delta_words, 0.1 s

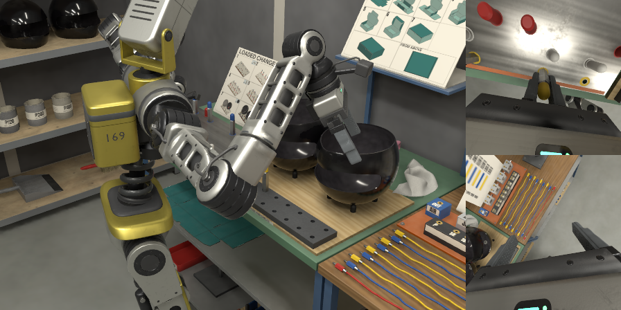R 224 467 931, 49 87 -9, -19 0 -98, 110. L -188 882 1818, 9 99 7, 60 1 -80, 19. Base. Camera 954, -1 47 88, 100 2 0

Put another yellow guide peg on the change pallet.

R right 0 L down 2 tipaway 0 close 19 B500500500
